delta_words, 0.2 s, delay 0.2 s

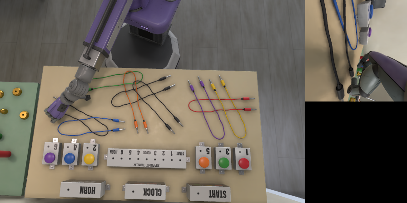R -483 1100 213, -73 66 20, -26 -1 -96, 17, tips 17 23 104, 17 73 105, 6 36 86, -9 31 78, -18 32 70. Base. Camera 1120, 0 97 23, 100 0 0

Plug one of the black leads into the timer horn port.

R down 13 tipaway 0 close 8t501505500i501495500m500500500r500500500l500500501
